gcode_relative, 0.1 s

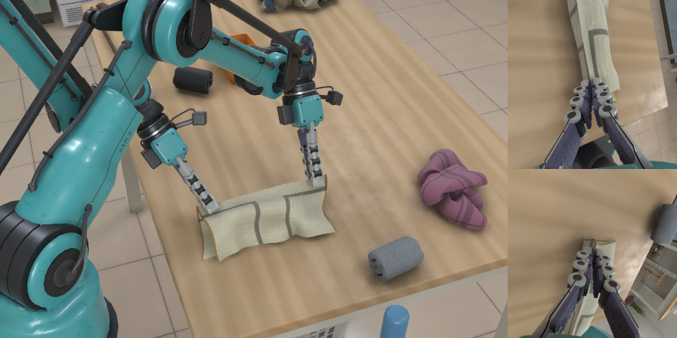R 588 -355 60, -37 -38 -85, -59 -61 53, 2. L 434 -201 61, -5 -62 -78, -59 -61 53, 2. Camera -363 -686 937, 68 33 -65, 43 -90 -1

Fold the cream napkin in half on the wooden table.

T1 G91 G1 X6.0 Y6.0 Z-4.2 A0.0 B0.0 C0.0 S5.1
T2 G91 G1 X6.2 Y7.1 Z-4.4 A0.0 B0.0 C0.0 S4.6
